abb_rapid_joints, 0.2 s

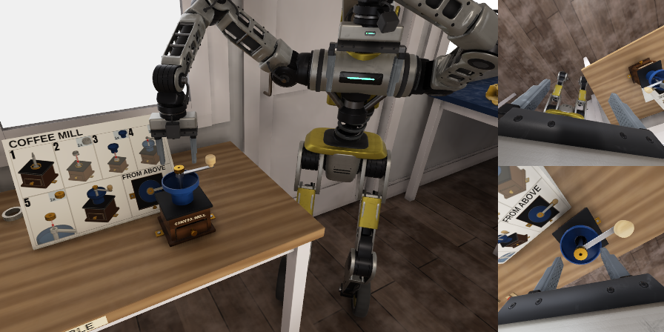R joints -26 137 -4 94 -43 58 159, 416 -446 225, 1 0 -100, -34 94 0, 70. L joints 116 3 -73 69 110 -115 74, 403 -26 442, 0 0 -100, 0 -100 0, 110. Torso joints 392. Base. Camera 1094 -90 637, -84 -20 -50, -24 97 0
T_ROB_R: MoveAbsJ [-25.6,136.5,-4.5,93.6,-43.4,58.3,159.2], vmax, fine, tool0;
T_ROB_R: g_MoveTo 70.2;
T_ROB_L: MoveAbsJ [116.0,2.7,-72.8,68.7,109.6,-115.1,74.4], vmax, fine, tool0;
T_ROB_L: g_MoveTo 110.0;
Set_torso [392.2];
Set_base [0.0,0.0,0.0];

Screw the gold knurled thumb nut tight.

T_ROB_R: MoveAbsJ [-18.8,137.3,-6.0,97.2,-43.5,61.5,157.0], vmax, fine, tool0;
Set_base [-0.2,0.0,0.0];
